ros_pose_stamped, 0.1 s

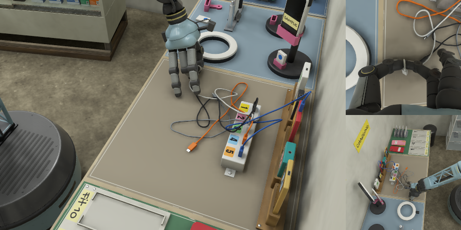R 811 210 17, 40 -13 -91, -3 -99 13, 0, tips 0 -11 159, 30 94 176, 0 8 161, -30 96 175. Camera 1022 -598 721, -23 64 -73, 94 33 -1
pose: {position: {x: 0.8106, y: 0.2102, z: 0.0166}, orientation: {x: 0.977, y: -0.001, z: 0.204, w: 0.067}}
gripper: {position: 0.0000}
thumb: {thumb_x: 0.0000, thumb_y: -0.0109, thumb_z: 0.1589}
index: {index_x: 0.0303, index_y: 0.0945, index_z: 0.1762}
middle: {middle_x: 0.0000, middle_y: 0.0080, middle_z: 0.1614}
ring: {ring_x: -0.0303, ring_y: 0.0965, ring_z: 0.1754}

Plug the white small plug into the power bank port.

pose: {position: {x: 0.8107, y: 0.2106, z: 0.0162}, orientation: {x: 0.977, y: -0.001, z: 0.205, w: 0.065}}
thumb: {thumb_x: 0.0000, thumb_y: -0.0069, thumb_z: 0.1549}
index: {index_x: 0.0303, index_y: 0.1005, index_z: 0.1732}
middle: {middle_x: 0.0000, middle_y: 0.0000, middle_z: 0.1553}
ring: {ring_x: -0.0303, ring_y: 0.1005, ring_z: 0.1734}
